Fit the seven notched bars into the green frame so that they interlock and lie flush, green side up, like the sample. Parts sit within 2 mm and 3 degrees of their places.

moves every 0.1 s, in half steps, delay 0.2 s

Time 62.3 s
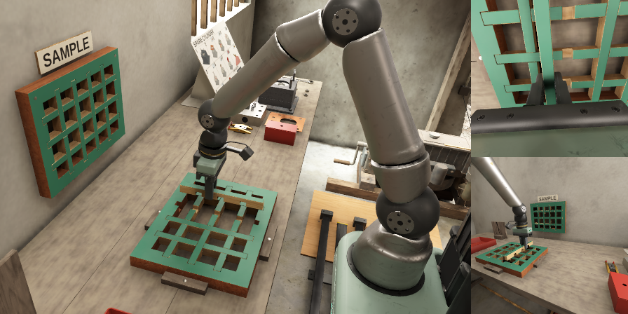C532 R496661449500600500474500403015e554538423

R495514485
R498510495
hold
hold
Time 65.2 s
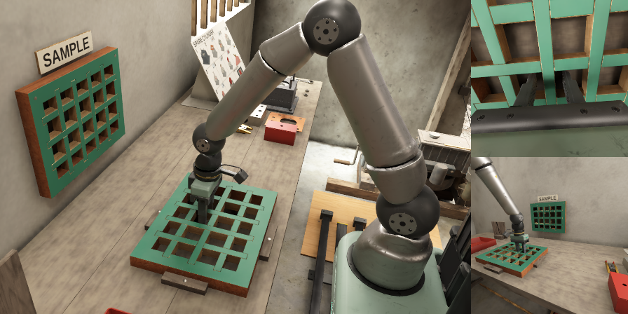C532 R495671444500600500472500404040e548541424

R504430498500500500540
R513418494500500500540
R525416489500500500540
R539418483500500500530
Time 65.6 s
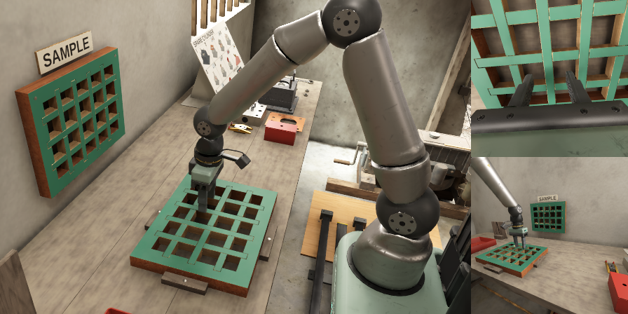C532 R496656444499600500472500404080e558535419

R547426478
R548442477
R541456480
R531470486
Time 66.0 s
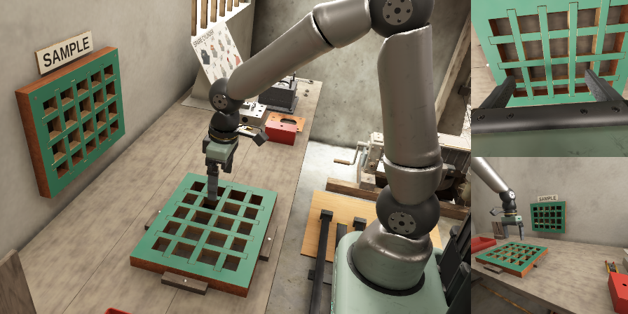C532 R506640439499600500472500404110e573528411

R522480490
R510490494
hold
hold
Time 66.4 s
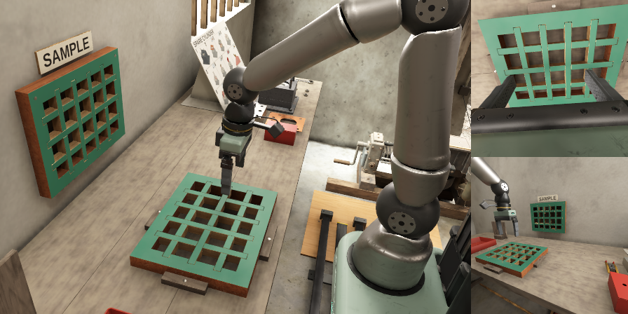C532 R511635437499600500472500404110e580526407

hold
hold
hold
hold
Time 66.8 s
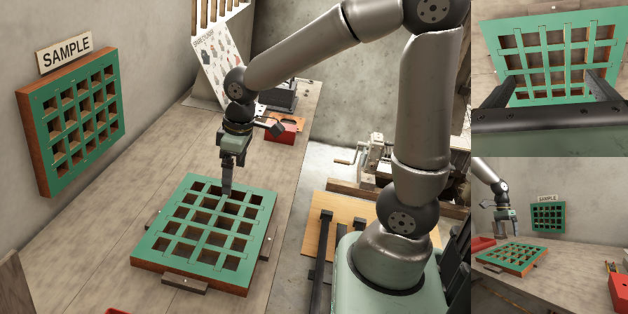C532 R511635437499600500472500404110e580526407

hold
hold
hold
hold
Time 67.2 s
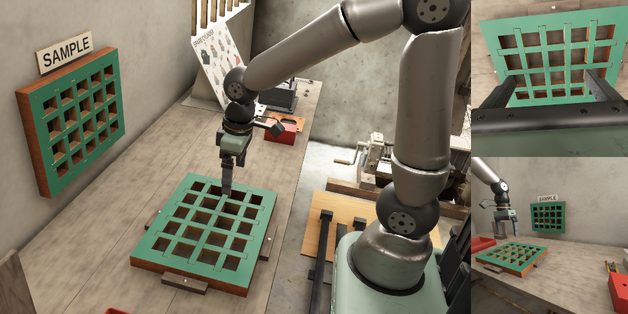C532 R511635437499600500472500404110e580526407

done
